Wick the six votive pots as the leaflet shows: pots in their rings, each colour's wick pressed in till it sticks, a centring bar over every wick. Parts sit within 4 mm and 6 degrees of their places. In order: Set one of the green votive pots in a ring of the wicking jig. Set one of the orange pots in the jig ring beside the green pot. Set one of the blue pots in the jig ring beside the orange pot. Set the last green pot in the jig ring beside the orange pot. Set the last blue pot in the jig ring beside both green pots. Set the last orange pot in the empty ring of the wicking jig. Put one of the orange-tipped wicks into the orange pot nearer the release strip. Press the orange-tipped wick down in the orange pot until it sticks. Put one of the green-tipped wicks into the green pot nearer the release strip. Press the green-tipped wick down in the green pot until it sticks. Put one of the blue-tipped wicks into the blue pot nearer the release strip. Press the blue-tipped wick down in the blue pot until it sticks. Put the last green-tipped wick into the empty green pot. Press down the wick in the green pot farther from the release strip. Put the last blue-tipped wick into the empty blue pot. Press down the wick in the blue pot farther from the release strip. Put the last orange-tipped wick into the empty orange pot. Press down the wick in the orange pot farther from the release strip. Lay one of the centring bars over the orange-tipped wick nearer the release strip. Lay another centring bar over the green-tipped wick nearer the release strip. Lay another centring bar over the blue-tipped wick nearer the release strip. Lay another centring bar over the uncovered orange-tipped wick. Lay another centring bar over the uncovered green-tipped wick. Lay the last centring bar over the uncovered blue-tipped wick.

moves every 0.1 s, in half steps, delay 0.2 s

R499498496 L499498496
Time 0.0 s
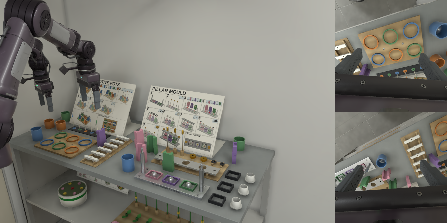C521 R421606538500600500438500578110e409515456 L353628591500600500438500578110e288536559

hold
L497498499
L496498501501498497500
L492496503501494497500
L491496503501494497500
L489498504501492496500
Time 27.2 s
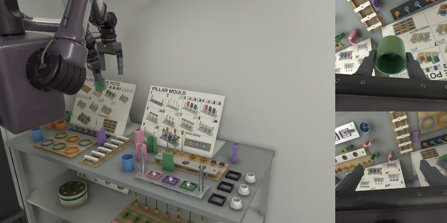C521 R437583577500600500426500567110e440493495 L413610621518598510450500587055e330529596

hold
hold
hold
hold
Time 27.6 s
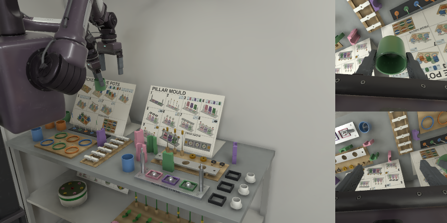C521 R437583578500600500426500567110e439493495 L413610621518598510450500587055e329529596

hold
hold
L501498496
hold
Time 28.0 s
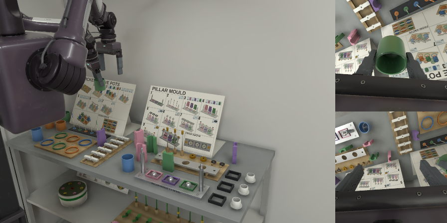C521 R436583578500600500426500567110e439493495 L412610621518598510450500587055e329529596

L499498496
L485510496500504500500
L469526499500508500500
L451546500500512500500
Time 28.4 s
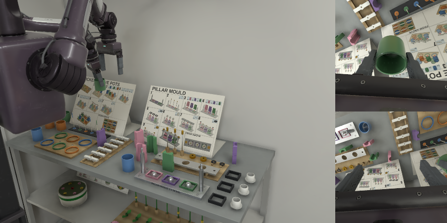C521 R437583578500600500426500567110e439493495 L412610621518598511451500587055e329529596

L435560501500514500500
L427570502500516500500
L425572503500518500500e439554488
L425572501500520500500e440558484
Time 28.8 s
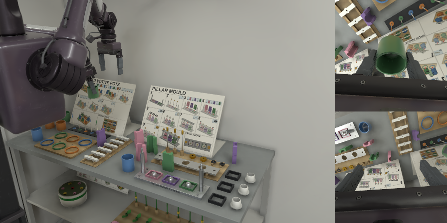C521 R436583578500600500426500567110e439493495 L400622622519598508459500591055e320535596

L425572501500518500500
L423572503502518500500
L423572503502518500500
L423572503500518500500
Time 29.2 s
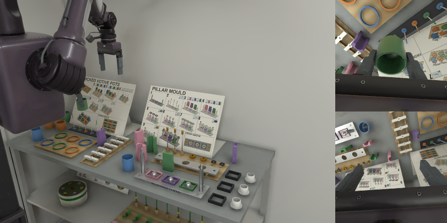C521 R437583578500600500426500567110e439493495 L384638623520598505473500596055e306546592

L423572501500518500500
L425572503500518500500
L429568502500518500500
L437558501500516502500e493514493
